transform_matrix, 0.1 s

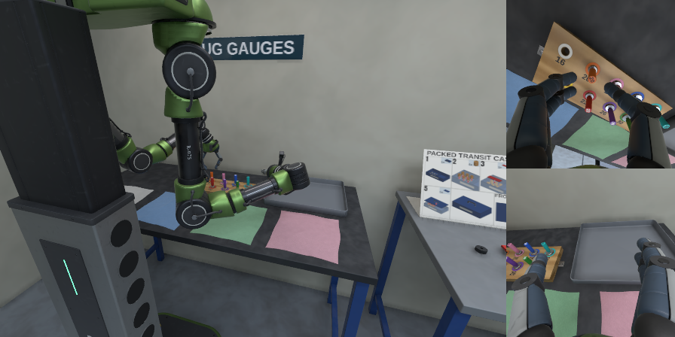R 456 -400 180, 93 7 -37, 8 -100 0, 126, tips 0 -75 146, 12 74 147, -12 74 147. L 604 3 104, -2 4 -100, 47 -88 -5, 40, tips 0 29 145, 12 -28 147, -12 -28 146. Base. Camera -465 -545 577, 89 26 -38, 28 -96 1
right matrix: 0.365 0.079 0.928 0.456 0.029 -0.997 0.073 -0.400 0.930 0.000 -0.366 0.180; gripper: 0.126; thumb: 0.000 -0.075 0.146; index: 0.012 0.074 0.147; middle: -0.012 0.074 0.147
left matrix: 0.880 0.475 -0.024 0.604 0.476 -0.879 0.039 0.003 -0.003 -0.046 -0.999 0.104; gripper: 0.040; thumb: 0.000 0.029 0.145; index: 0.012 -0.028 0.147; middle: -0.012 -0.028 0.146
base: 0.000 0.000 0.000

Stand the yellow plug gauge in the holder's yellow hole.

right matrix: 0.365 0.079 0.928 0.456 0.030 -0.997 0.073 -0.400 0.930 0.002 -0.367 0.180
left matrix: 0.849 0.528 -0.019 0.592 0.528 -0.848 0.030 0.043 0.000 -0.035 -0.999 0.131; thumb: 0.000 0.028 0.146
